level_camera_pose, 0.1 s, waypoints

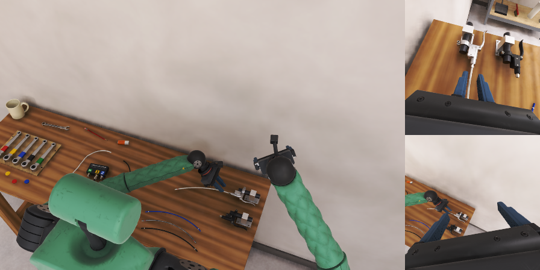R 251 1061 817, 6 63 78, 93 -33 19, 110. L 99 1555 997, 60 77 -24, -37 0 -93, 22. Camera 2480, 0 76 65, 100 0 0
R563765454506563578593467519110 L525889499560577476463500407022

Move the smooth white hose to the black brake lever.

L526892499560576476464500407022
